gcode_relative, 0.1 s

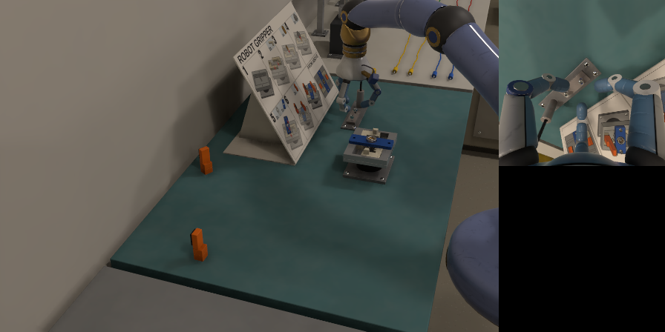R 527 -401 52, -2 1 -100, 97 26 -2, 41, tips 0 -28 133, 24 14 132, -25 14 133. Camera 235 1071 817, 32 -78 -54, -94 -35 -4

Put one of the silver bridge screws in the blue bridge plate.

G91 G1 X-0.2 Y0.1 Z-1.1 A0.0 B0.0 C0.0 S40.8
